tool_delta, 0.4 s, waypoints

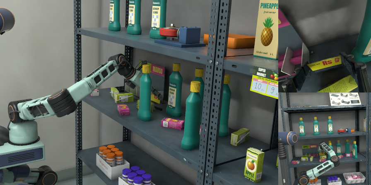R 91 457 1718, 65 64 41, 53 0 -85, 89. Base. Camera 532, 1 25 97, 100 -3 0

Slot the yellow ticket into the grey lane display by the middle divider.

R502338488499501499498
